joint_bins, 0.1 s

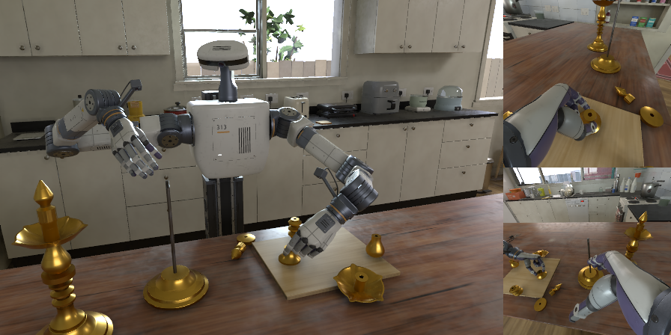R joints -32 86 62 127 100 -63 61, 440 -286 269, 10 63 -77, 99 -16 0, 96, tips 15 -12 123, 21 106 124, 4 106 125, -13 107 122, -28 104 102. L joints 63 25 -55 70 102 -72 -7, 589 26 45, -48 -38 -79, -63 78 0, 14, tips 15 -27 124, 15 -67 125, 7 -44 66, -10 -40 59, -22 -41 53. Torso joints 667. Base. Camera 1337 -302 505, -92 28 -29, 29 96 -2

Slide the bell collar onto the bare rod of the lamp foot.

128 128 128 128 128 128 128 255 128 128 128 128 128 128 128 128 128 128 128 128 128 128 128 128 128 128 128 128 128 129 0 128 127 128 128 128 128 128 128 128 128 128 128 128 128 128 128 128 128 128
